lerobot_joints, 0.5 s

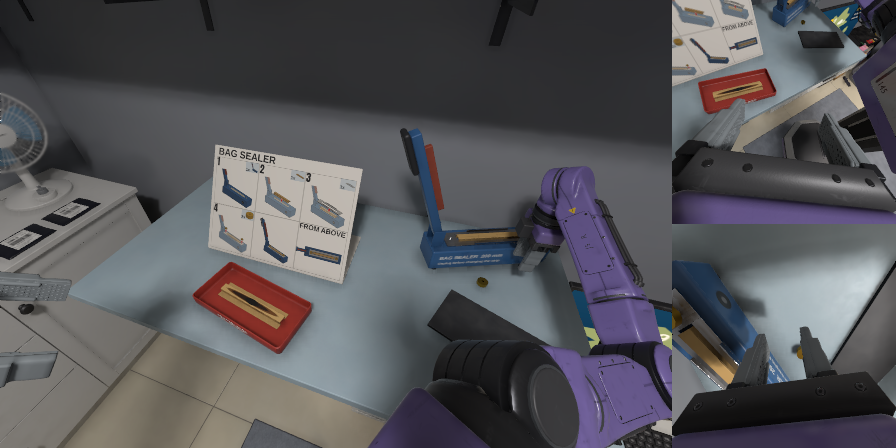R joints -53 45 -95 92 5 145 43, 122 -721 931, -1 0 -100, -54 84 0, 41. L joints 116 48 82 98 129 83 -81, 449 47 1167, -22 -75 -62, -97 26 3, 94. Torso joints 723. Base. Camera 110 -60 1452, 54 -53 -65, -71 -71 0
{"right_j1.pos": -53.3, "right_j2.pos": 45.2, "right_j3.pos": -95.4, "right_j4.pos": 91.9, "right_j5.pos": 5.5, "right_j6.pos": 145.3, "right_j7.pos": 42.8, "right_grip.pos": 43, "left_j1.pos": 116.0, "left_j2.pos": 47.9, "left_j3.pos": 82.4, "left_j4.pos": 98.4, "left_j5.pos": 128.7, "left_j6.pos": 83.0, "left_j7.pos": -81.5, "left_grip.pos": 100, "t1.pos": 722.9, "forward.pos": 0.0, "left.pos": 0.0, "turn_left.pos": 0.0}

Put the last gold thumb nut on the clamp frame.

{"right_j1.pos": -55.4, "right_j2.pos": 42.0, "right_j3.pos": -104.5, "right_j4.pos": 101.7, "right_j5.pos": 18.5, "right_j6.pos": 131.7, "right_j7.pos": 6.5, "right_grip.pos": 43, "left_j1.pos": 116.0, "left_j2.pos": 47.9, "left_j3.pos": 82.4, "left_j4.pos": 98.4, "left_j5.pos": 128.7, "left_j6.pos": 83.0, "left_j7.pos": -81.5, "left_grip.pos": 100, "t1.pos": 722.9, "forward.pos": 0.0, "left.pos": -0.1, "turn_left.pos": 0.0}
